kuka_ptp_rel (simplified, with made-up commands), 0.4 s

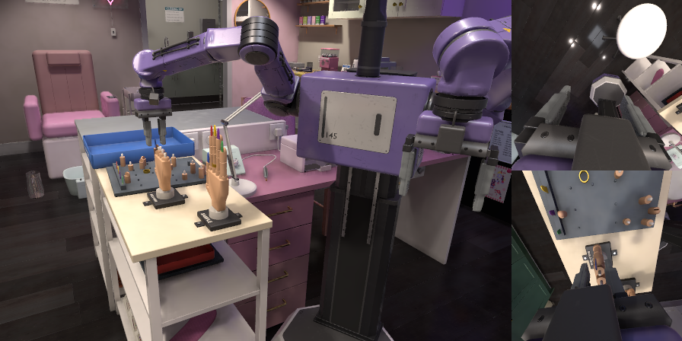R joints 126 -15 -75 112 87 -91 59, 347 -518 169, 3 4 -100, -86 51 0, 30. L joints 151 36 34 96 -16 -95 60, 504 248 244, 0 0 -100, 0 -100 0, 94. Torso joints 734. Base. Camera 1115 268 475, -81 -47 -35, -51 86 2

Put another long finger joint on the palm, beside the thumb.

R: PTP_REL {A1 1.33, A2 0.13, A3 -1.00, A4 -0.65, A5 -1.18, A6 -1.41, A7 0.91}
